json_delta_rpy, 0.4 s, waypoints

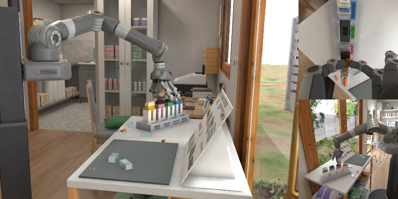R 664 8 155, 3 -8 -100, 35 -93 9, 5, tips 0 -17 157, 30 112 167, 0 11 160, -30 110 168. Base. Camera -69 -1455 438, 41 90 -17, 91 -41 1

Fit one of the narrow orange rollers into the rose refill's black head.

{"arm": {"position": {"x": 0.4, "y": 2.4, "z": 6.4}, "rotation": {"roll": 2.3, "pitch": -4.3, "yaw": 0.9}, "grip": 0.00, "thumb": {"thumb_x": 0.0, "thumb_y": 1.6, "thumb_z": -1.2}, "index": {"index_x": 0.0, "index_y": -5.2, "index_z": 3.4}, "middle": {"middle_x": 0.0, "middle_y": -3.5, "middle_z": -1.7}, "ring": {"ring_x": 0.0, "ring_y": -9.8, "ring_z": 5.5}}, "base": {"forward": 0.2, "left": 0.0, "turn_left": 0.0}}
